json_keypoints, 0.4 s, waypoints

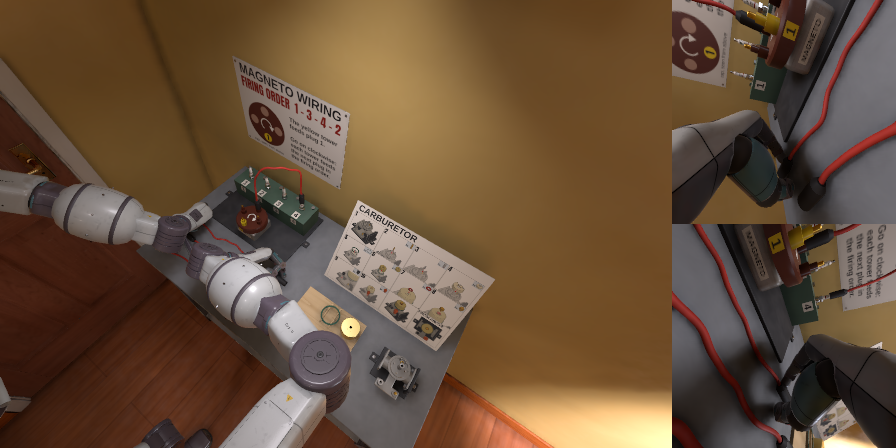R 662 136 18, 13 -63 -76, 99 16 4, 14, tips 19 34 153, 23 83 155, 8 54 92. L 602 525 18, -7 64 -77, -99 -16 -5, 14, tips 19 -34 153, 23 -83 155, 9 -54 93. Base. Camera 454 -230 953, 45 34 -83, 68 -73 8
{"right": {"points": [645.7, 212.6, 109.4, 645.0, 133.9, 17.3, 678.4, 139.1, 18.8], "thumb": [19.5, 34.4, 152.5], "index": [22.7, 83.3, 155.0], "middle": [8.3, 54.0, 92.4]}, "left": {"points": [610.4, 448.4, 110.2, 585.4, 522.0, 17.2, 619.3, 527.6, 18.9], "thumb": [18.8, -33.9, 152.7], "index": [22.6, -83.5, 155.1], "middle": [8.7, -54.1, 93.1]}, "base": [0.0, 0.0, 0.000]}

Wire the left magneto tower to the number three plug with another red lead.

{"right": {"points": [646.9, 212.0, 104.6, 652.9, 134.4, 12.7, 672.6, 137.5, 13.5], "thumb": [22.0, 39.4, 153.1], "index": [23.7, 77.3, 155.0], "middle": [8.0, 54.2, 92.3]}, "left": {"points": [610.5, 450.2, 106.4, 589.4, 524.1, 13.3, 615.1, 528.4, 14.5], "thumb": [21.7, -39.3, 153.2], "index": [23.6, -76.5, 155.1], "middle": [8.7, -53.5, 92.7]}}
